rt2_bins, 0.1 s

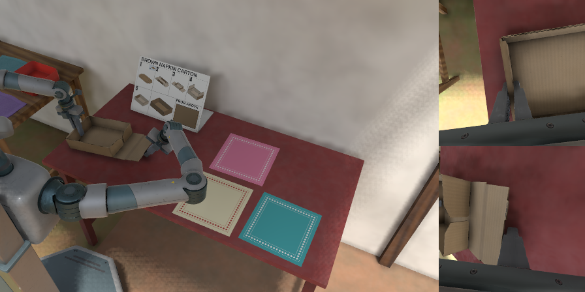R 576 -240 825, 1 59 -81, -1 -81 -59, 0. L 583 146 828, 0 -13 -99, -1 -99 13, 9. Base. Camera -519 -985 2158, 67 23 -70, 34 -94 2

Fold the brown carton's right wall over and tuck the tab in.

0 128 128 130 128 128 128 255 128 128 128 131 128 128 243 128 128 128
